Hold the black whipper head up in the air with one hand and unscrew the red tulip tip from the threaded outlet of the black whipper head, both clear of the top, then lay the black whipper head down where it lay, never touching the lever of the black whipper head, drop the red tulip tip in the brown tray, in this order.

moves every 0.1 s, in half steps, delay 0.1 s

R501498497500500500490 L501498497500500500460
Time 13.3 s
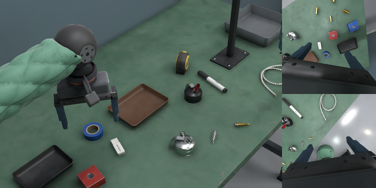C541 R605656474500600500599500514110e695617384 L462661412500600500401500486110e378622319

R501498497500528500500 L501496497500528500460
R501496497500570500500 L501496497500570500460
R501496497500598500500 L501498497500596500460e505510513
R499498498500608500500e486492508 L501498497500606500460
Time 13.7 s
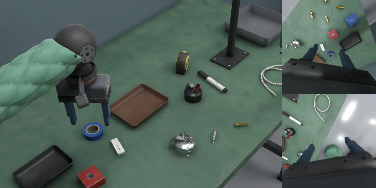C541 R605656474500600500596500471100e694617384 L462661412500600500404500529051e377624319

R501498497502608499500 L501496497500606500500
R501494497502606499500 L501496497500606500500
R501496497500608500500 L501498497500608500500e506512515
R501498497500608500500 L502496499500606500500
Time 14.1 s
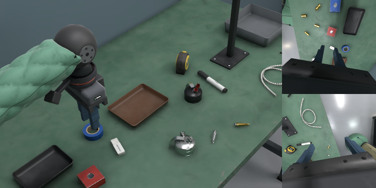C541 R605656474501600500545500411100e694614384 L462661412500600500453500588030e377626320

R501498497500606500500e484490509 L502498499500606500500
R501498497500606500500 L501498497500606500500e505512513
R501496497502606499500 L499496498500606500500
R501496497502606499500 L501496497500606500500e505510513
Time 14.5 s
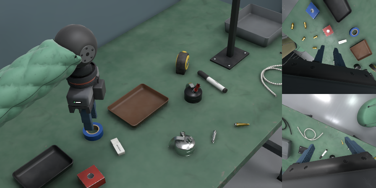C541 R605656474501600500468500405100e694612383 L462661412500600499530501595030e378627321

R490502502499584498500 L501498497500608500500
R473512507497546497500 L501498497500606500500e505512513
R449524512492522497500 L500498500500606500500
R428534519489518494500 L500496500500604500500e505508511
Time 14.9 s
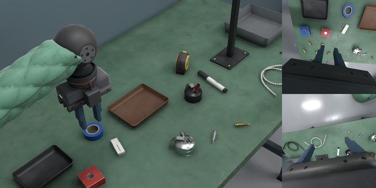C541 R599659476502600496432499427100e688611387 L462661412499600499589501545030e378629321

R417540523488522492500 L501498497499606498500
R414540522488524492500e388512559 L501498497499606498500e503510514
R414540522486524493500 L512498508504580498500
R416538522486524493500 L528498527508536494500
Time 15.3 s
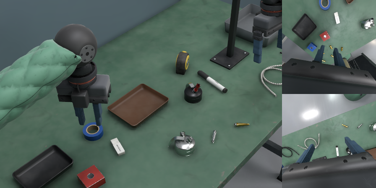C541 R581668481506599485420496440100e668612398 L463661413500600500597500475030e378630322

R416540522488524492500 L549502551511508489500
R417542523488524492500 L563506569514500486500
R415542524486524493500 L573508578517500484500e539516564
R417540523486522493500 L571506577517498484500e540514561
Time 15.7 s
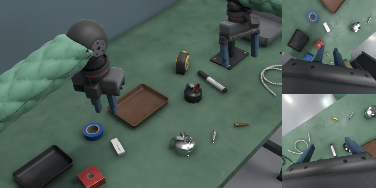C541 R562678487509596473410496456100e644618407 L475663427510599509595493471030e384633332

R418538521488522492500 L571502577517498484500e543518562
R417542519490522491500 L572502576517500484500e541524559
R420544520491522493500 L572504574517500484500e542522556
R423548519489520494500 L569506573517500484500
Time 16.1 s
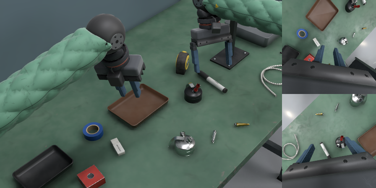C541 R543687492509592463404498472100e616627410 L489665444521596521594486470030e392635343

R433544517491518495500 L563504569516498487500
R445534509494512496500 L552502559514498488500
R470520500497508497500 L537500537510500492500
R488506492 L519496514
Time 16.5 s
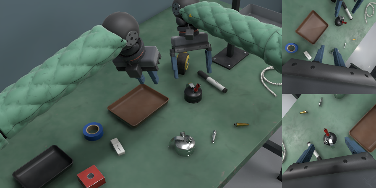C541 R531696495508590456402500482100e592637409 L500666457529591529593481469030e398639351

R505498491
L505494496
hold
R505508491
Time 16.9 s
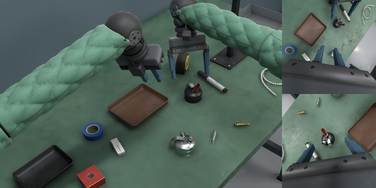C541 R531696495508590457402500483100e592637409 L500666457529591530593481469030e398639351

R507522486 L500498500
R511540480500502500500
R512556478501502502500
R512558478501502502500 L504496498502500499500
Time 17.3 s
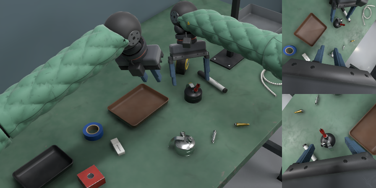C541 R532704493507590457401500483100e598640410 L500666457529591530593480469030e398639351

R509550481
R507532486
R504520488
R505510491
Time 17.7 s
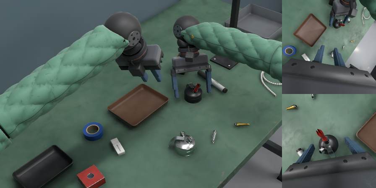C541 R533713490507590457401500484100e603644411 L500666457530591530593480468030e398640351

L503496497
R505498496
hold
R503498497500502500500
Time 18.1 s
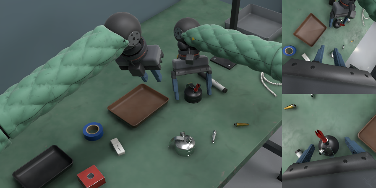C541 R533713490507590457401500484100e604644411 L500666457530591530593480468030e398639351

hold
hold
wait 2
L505494496
hold
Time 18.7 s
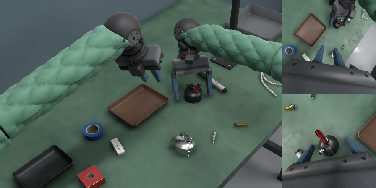C541 R533714490507590456401500485100e603644411 L500666457530591530593480468030e398639351

hold
hold
R503496497500500500460 L504496498
R503496497500500500460
R504498494501500502460
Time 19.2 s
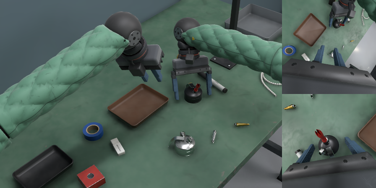C541 R533713490507590456401500485100e603644411 L500666457530591530593480468030e398639351

R504498494
R505496496502500499474
hold
R501496497500500500500
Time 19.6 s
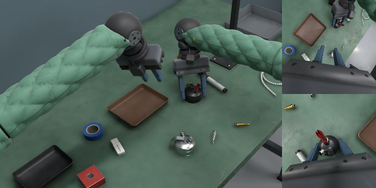C541 R533713490507590457401500485060e604644411 L500666457530591530593480469030e398639351

hold
R502492495
R505474496
R503458497500504500500
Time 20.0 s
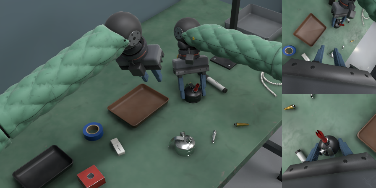C541 R533712490507590457401500485059e604643411 L500666457530591530593480469030e398639351

R500448496500516500500
R500452496500528500500e484492498 Le510508509
R503466497500534500500
R503480497500536500500
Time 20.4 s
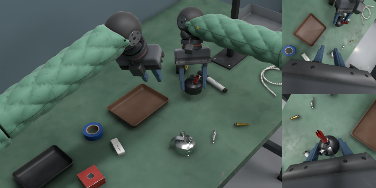C541 R533703490499590457400500503059e609638411 L501665457530591530593480468030e398639351

R501484497501536502500
R501484497501536502500
R503484497498536501500
R500484496498536501500 L507496501
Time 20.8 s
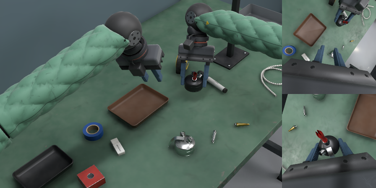C541 R533700490487590458404500529059e617636411 L501666457530591530593480469030e398639351

R501484497500536500500 L519498514
R501482497500538500500 L534498529
R502484499501536502500 L549500547e557498554
R502484499501536502500 L561502559
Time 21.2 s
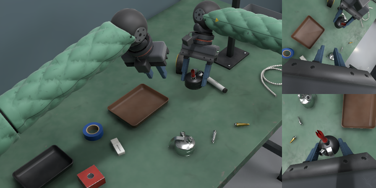C541 R532697490476590463416500554059e626635411 L507666464530591530593480468030e405639357

R502484499500536500500 L564500560500502500500
R502484499500538500500 L564502560
R502482499500536500500 L559506560
R501482497501534502500 L557514554
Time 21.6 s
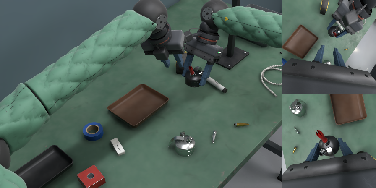C541 R532695490467590471434500575059e634632410 L520667478530591529592480468030e419639369

R502486499501524502500 L542518539
R502490499500516500500 L527516524
L511508511
R500496496500502500500
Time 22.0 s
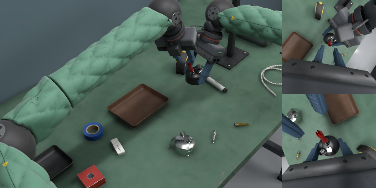C541 R532693491464590476444500583059e638631409 L526671484530591529592480468030e426640374

hold
hold
R501496497 L501496497
L501496497
R500494496
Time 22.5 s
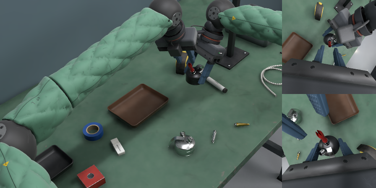C541 R533693490464590476444500583059e638631409 L526671484530591530592480468030e426640374

hold
hold
hold
L508516503501500502500e521512513
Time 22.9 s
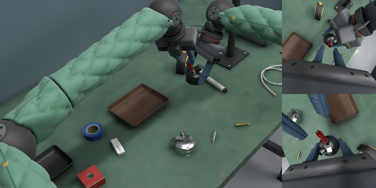C541 R532693490464590476444500583059e639631409 L526671484530591530593480468030e426640374

L515536509e529516518
L518542512
L513536512
L509528507
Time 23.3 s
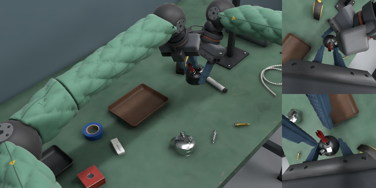C541 R532693490464590476444500583059e639631409 L529679487529591530593481468030e429643376

L508516503
L504504500
hold
hold
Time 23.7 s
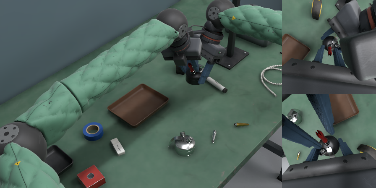C541 R533693490464590476444500583059e639630409 L530682487529591530593481468030e430644376

R499496498 L501498497500500500470
hold
hold
hold
hold
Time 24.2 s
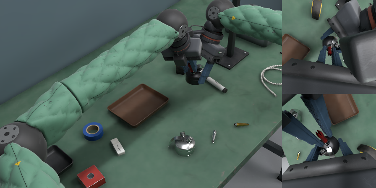C541 R532693490464590475444500583060e638630409 L530682487529591530593481468011e430645376

hold
L499496498493478494500
L499496498481438480500
L501496497471408471500e516514508
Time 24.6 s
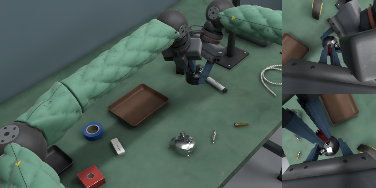C541 R532693490464590475444500583059e638630409 L530682487529591530595476480011e430645376

L501496497467400468500
L501494497467398468500e516510508
L501496497468400470500
L499496498470402469500
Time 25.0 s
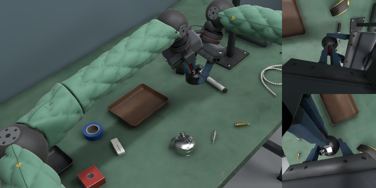C541 R532693490463590476444500583059e638630409 L530682487529591529573459555011e431646377

L499496498469402467500e517514510
L499496498467398468500
L499496498467398468500
L499498498467398468500e516516508
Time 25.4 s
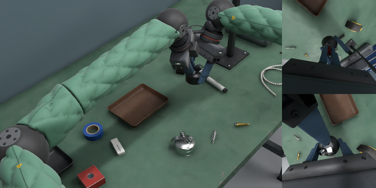C541 R532693490463590476444500583059e639630409 L530682487529591530505468594011e431648377

L499496498467400468500
L498494496467398468500
L498496496467400468500e516516508
L500496496467400468500
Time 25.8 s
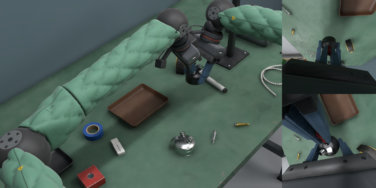C541 R532693490464590476444500583059e639630409 L530682487529591530433497574011e431650377

L500496496467400468500
L500496496467400468500e516518507
L501496497467400468500
L500496496467400468500e516512508
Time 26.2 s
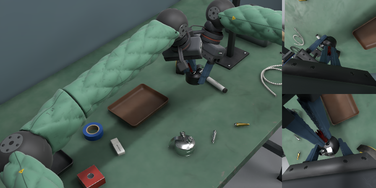C541 R532693490463590476444499583059e639630409 L530682487530591530405529506011e432652377

L500496496467402468500
L498494496467400468500
L500494496467398468500e516516507
L500494496467398468500
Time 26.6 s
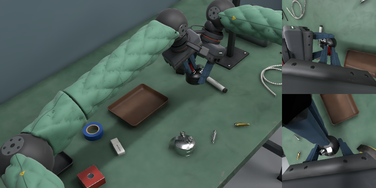C541 R532693490463590475444500583059e639630409 L530682488530591530437542435011e432654377

L500494496467400468500
L500494496467402468500e518518508
L500494496467398466500
L500492496474420474500
